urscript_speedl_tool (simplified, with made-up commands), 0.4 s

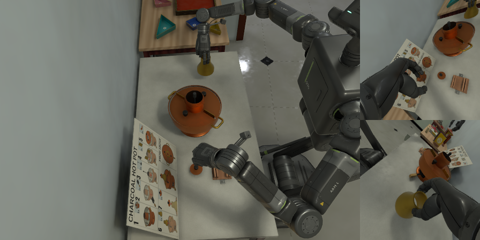R 77 1045 1125, 0 100 0, -4 0 -100, 46, tips 15 15 124, 24 76 125, 6 77 125, -9 40 59, -21 39 54. L 44 901 440, 5 100 8, 77 2 -64, 33, tips 15 -23 125, 23 -70 125, 6 -70 125, -10 -41 66, -21 -39 60. Base. Camera 1932, -5 82 57, 100 6 0

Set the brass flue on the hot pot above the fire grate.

right: speedl(in_tool([-0.032, 0.176, -0.165, 0.02, 0.01, 0.12]), a=5)
right: rq_move(171)
right: set_thumb([0.000, 0.000, 0.000])
right: set_index([0.000, 0.000, 0.000])
right: set_middle([0.000, 0.000, 0.000])
right: set_ring([-0.002, 0.002, -0.002])
right: set_little([-0.001, 0.003, -0.003])
left: speedl(in_tool([-0.001, -0.001, 0.001, 0.00, 0.00, 0.00]), a=5)
left: rq_move(168)
left: set_thumb([0.000, 0.000, 0.000])
left: set_index([0.000, 0.000, 0.000])
left: set_middle([0.000, 0.000, 0.000])
left: set_ring([0.000, 0.000, 0.000])
left: set_little([0.000, 0.000, 0.000])
set_base([0.000, 0.000, 0.000])
